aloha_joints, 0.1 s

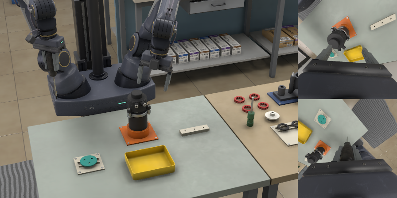R joints 46 -8 55 97 -13 90 -129, 337 -235 327, 0 0 -100, -67 -74 0, 29. L joints -1 17 20 95 -15 71 -9, 435 122 237, 2 -20 -98, 57 81 -16, 96. Torso joints 530. Base. Camera 1968 -352 1146, -82 24 -52, 30 95 -2
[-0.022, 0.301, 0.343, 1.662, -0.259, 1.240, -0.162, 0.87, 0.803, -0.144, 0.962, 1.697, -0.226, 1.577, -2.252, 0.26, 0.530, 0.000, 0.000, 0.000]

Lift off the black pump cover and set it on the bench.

[-0.099, 0.310, 0.321, 1.684, -0.304, 1.232, 0.063, 0.87, 0.803, -0.144, 0.962, 1.696, -0.226, 1.577, -2.252, 0.17, 0.530, 0.000, 0.000, 0.000]
